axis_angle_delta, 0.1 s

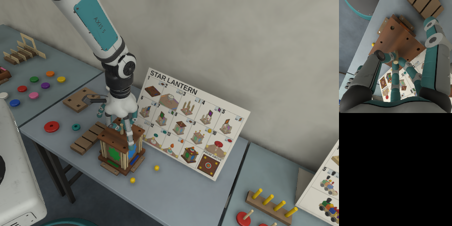R 436 101 183, 0 0 -100, 99 14 0, 7, tips 0 -11 146, 89 -29 145, 7 10 146, -6 9 147, -89 -29 145. Base. Camera 214 -346 755, 50 51 -70, 80 -59 13

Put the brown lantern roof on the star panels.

position: 0.1 0.0 -0.6; gripper: 0.0; thumb: 0.0 1.2 -0.7; index: 0.0 -0.1 0.0; middle: -0.7 -0.9 -0.6; ring: 0.7 -0.9 -0.6; little: 0.0 0.0 0.0
